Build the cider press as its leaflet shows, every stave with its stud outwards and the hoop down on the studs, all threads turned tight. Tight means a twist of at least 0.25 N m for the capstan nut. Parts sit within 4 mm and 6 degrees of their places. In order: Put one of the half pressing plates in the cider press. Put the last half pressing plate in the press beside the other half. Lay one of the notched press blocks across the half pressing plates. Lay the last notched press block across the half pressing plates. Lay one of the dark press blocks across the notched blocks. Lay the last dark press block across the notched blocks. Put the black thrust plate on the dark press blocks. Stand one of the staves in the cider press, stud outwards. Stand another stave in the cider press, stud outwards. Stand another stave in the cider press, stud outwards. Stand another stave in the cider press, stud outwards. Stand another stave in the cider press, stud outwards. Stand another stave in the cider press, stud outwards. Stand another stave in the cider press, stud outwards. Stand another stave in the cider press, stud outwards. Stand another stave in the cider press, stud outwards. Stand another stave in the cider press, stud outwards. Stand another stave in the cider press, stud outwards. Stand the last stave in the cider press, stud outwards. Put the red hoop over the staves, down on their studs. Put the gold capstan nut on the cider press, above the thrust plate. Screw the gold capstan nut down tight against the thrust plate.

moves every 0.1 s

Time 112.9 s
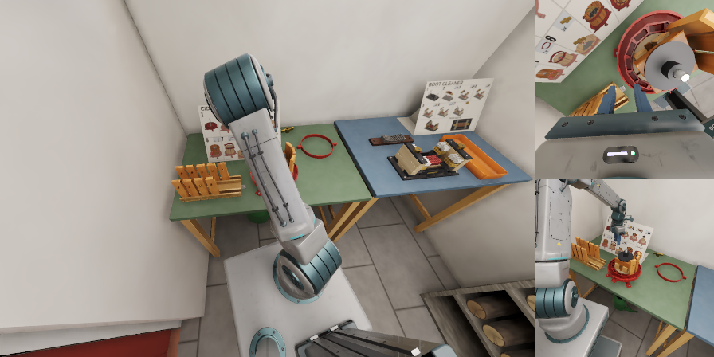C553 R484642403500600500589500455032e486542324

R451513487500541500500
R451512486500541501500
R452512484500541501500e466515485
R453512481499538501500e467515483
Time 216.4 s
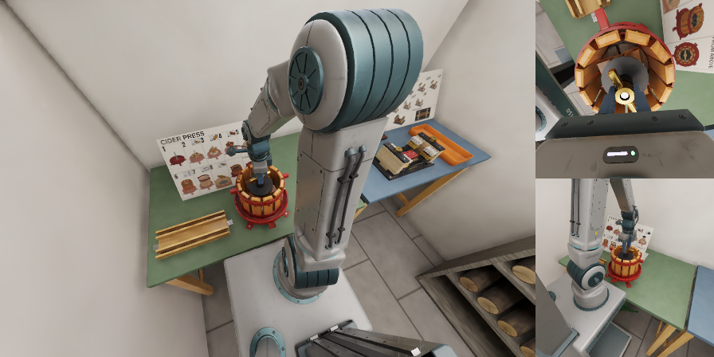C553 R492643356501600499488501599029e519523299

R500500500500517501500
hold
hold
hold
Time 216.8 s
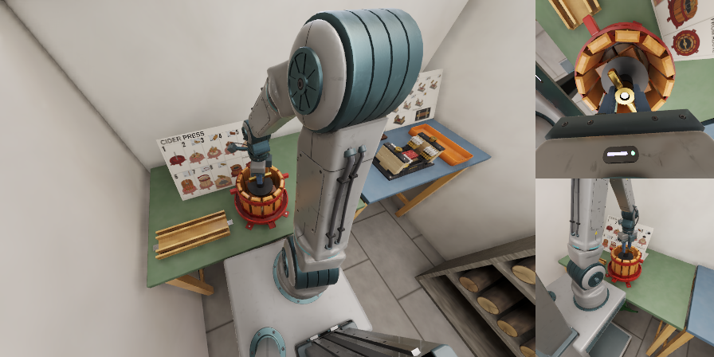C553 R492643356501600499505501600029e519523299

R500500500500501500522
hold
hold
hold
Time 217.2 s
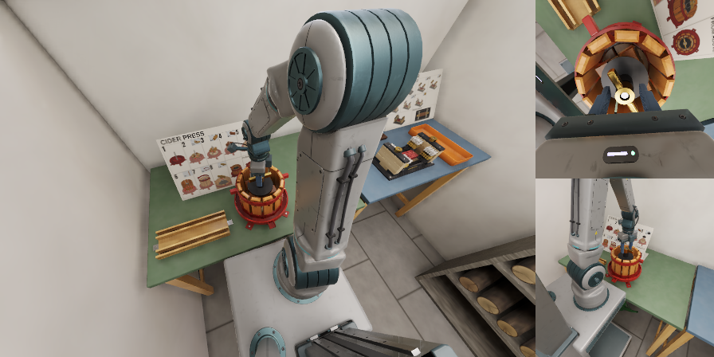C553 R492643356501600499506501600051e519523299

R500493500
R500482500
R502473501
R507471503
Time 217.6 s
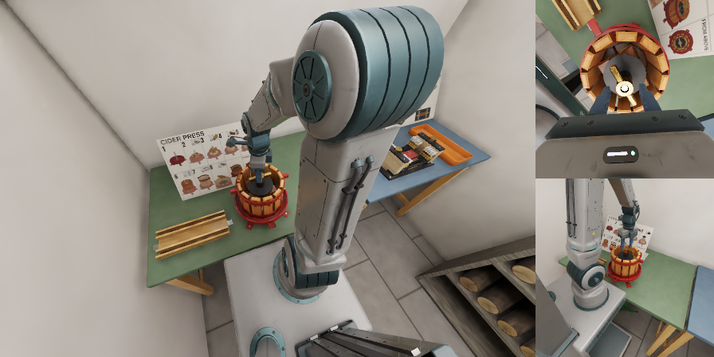C553 R493637356501600499506501600051e520522295

R518474511500500500528
R533478521
R546480527
R554482526
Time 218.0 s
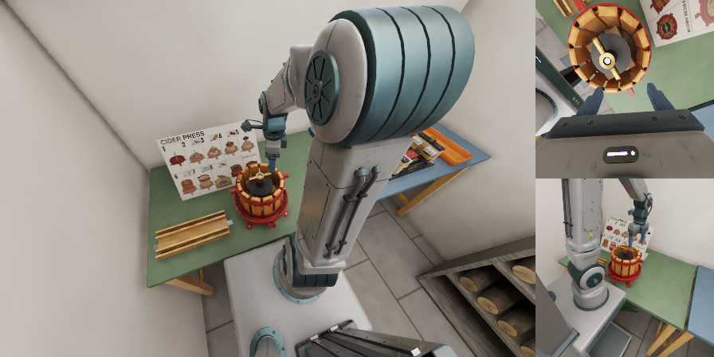C553 R507627364500600499506501600079e522521291

R557482521
R559482515
R559482509
R557483504
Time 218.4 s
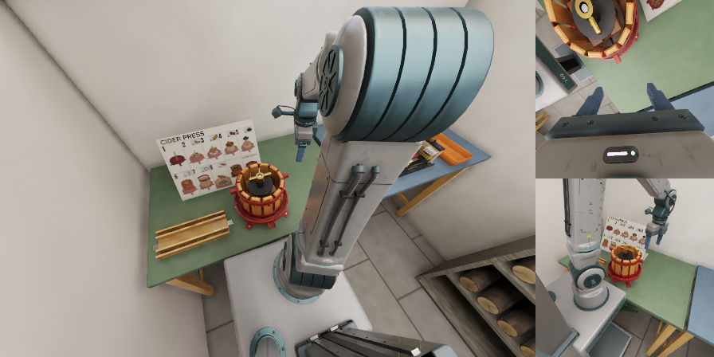C553 R531619370500600499506501600079e525521292

R548486501
R535490500
R520495500
R508498500
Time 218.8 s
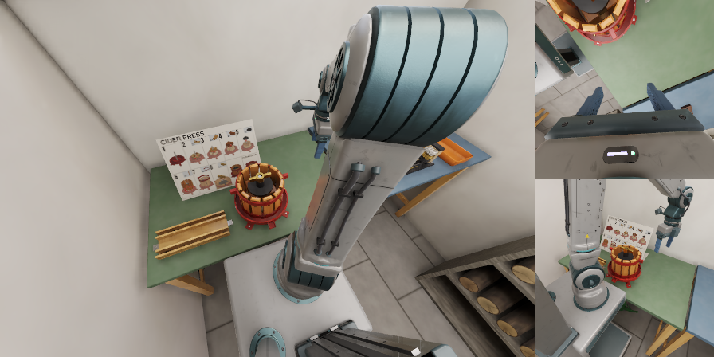C553 R543616370500600499506501600079e527521291

hold
hold
hold
hold
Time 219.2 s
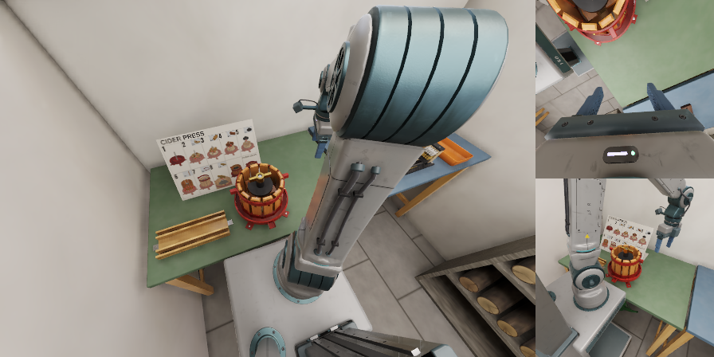C553 R543616370500600499506501600079e527521291

hold
hold
hold
hold
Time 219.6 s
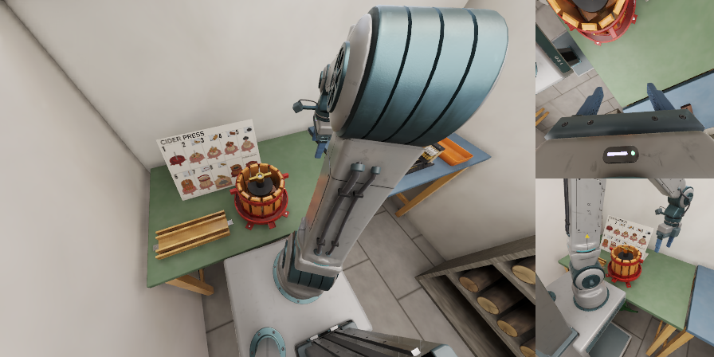C553 R543616370500600499506501600079e527521291

done
